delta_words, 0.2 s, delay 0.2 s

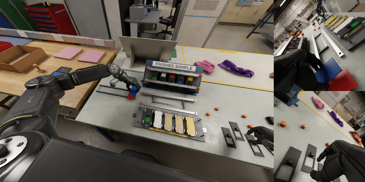R 542 486 98, 0 100 0, 50 0 87, 14, tips 13 21 104, 13 58 105, 5 37 62, -9 33 56, -18 33 49. L -20 495 392, 14 99 -2, -99 14 10, 35, tips 12 -14 104, 20 -62 105, 5 -62 105, -8 -34 49, -18 -34 45. Base. Camera 1427, 0 79 62, 100 0 0

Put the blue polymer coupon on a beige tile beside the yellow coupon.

R right 103 down 3 near 27 cw 34 close 1t500500500i499500500m500500499l500500500 L right 109 up 8 near 89 tipaway 1 cw 2 tipright 1 close 15t501484497i499509498m500508498r500499498l500499498 B500500500
